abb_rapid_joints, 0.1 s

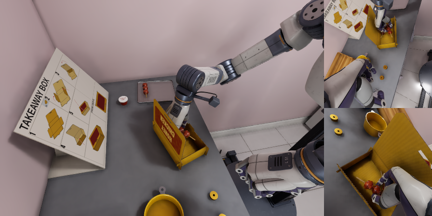R joints 27 26 -28 105 38 -96 1, 502 -171 55, -26 -17 -95, 79 54 -31, 9, tips 15 30 124, 15 64 125, 6 45 62, -10 42 56, -22 42 51. L joints 72 47 -71 129 71 -87 40, 401 119 192, -24 20 -95, -74 60 31, 32, tips 15 -15 108, 15 -79 109, 6 -44 74, -10 -40 66, -21 -39 59. Torso joints 719. Base. Camera 672 202 593, -17 -67 -72, -97 23 1
T_ROB_R: MoveAbsJ [27.4,26.2,-28.0,104.8,38.2,-95.7,0.8], vmax, fine, tool0;
T_ROB_R: g_MoveTo 9.3;
T_ROB_R: Set_thumb [15.0,30.1,124.0];
T_ROB_R: Set_index [15.3,64.3,125.1];
T_ROB_R: Set_middle [6.4,44.6,62.4];
T_ROB_R: Set_ring [-10.4,42.4,55.9];
T_ROB_R: Set_little [-22.1,42.2,50.9];
T_ROB_L: MoveAbsJ [71.5,47.0,-71.5,129.5,71.0,-87.0,39.8], vmax, fine, tool0;
T_ROB_L: g_MoveTo 31.8;
T_ROB_L: Set_thumb [15.1,-14.6,107.8];
T_ROB_L: Set_index [15.5,-79.3,109.1];
T_ROB_L: Set_middle [6.0,-43.6,74.4];
T_ROB_L: Set_ring [-9.6,-40.2,66.1];
T_ROB_L: Set_little [-21.2,-39.3,59.4];
Set_torso [719.1];
Set_base [0.0,0.0,0.0];

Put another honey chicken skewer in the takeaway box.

T_ROB_R: MoveAbsJ [25.3,25.5,-28.0,103.1,36.4,-92.8,-0.6], vmax, fine, tool0;
T_ROB_R: g_MoveTo 0.0;
T_ROB_R: Set_thumb [16.0,42.9,120.5];
T_ROB_R: Set_index [17.1,51.8,121.5];
T_ROB_R: Set_ring [-10.6,42.6,55.8];
T_ROB_R: Set_little [-21.7,42.2,50.7];
T_ROB_L: MoveAbsJ [71.5,47.0,-71.5,129.4,71.0,-87.0,39.8], vmax, fine, tool0;
T_ROB_L: g_MoveTo 32.4;
T_ROB_L: Set_thumb [15.2,-14.5,107.8];
T_ROB_L: Set_index [15.2,-79.9,108.9];
T_ROB_L: Set_middle [6.0,-43.5,74.7];
T_ROB_L: Set_ring [-9.6,-40.1,66.4];
T_ROB_L: Set_little [-21.4,-39.4,58.7];
Set_base [0.0,-0.1,0.0];
